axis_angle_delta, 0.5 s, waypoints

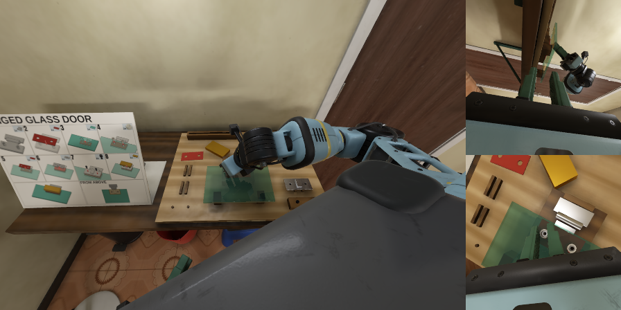R 452 -175 940, 49 13 -86, 24 -97 -1, 15. L 268 45 886, 64 -77 0, 0 1 100, 24. Base. Head -27 48. Camera 157 -36 1365, 60 -30 -74, -45 -89 0

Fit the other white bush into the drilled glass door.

right position: 0.0 0.0 -0.2; gripper: 3.0
left position: 0.0 0.0 0.0
base: 0.0 0.0 0.0
head: 0.1 0.0
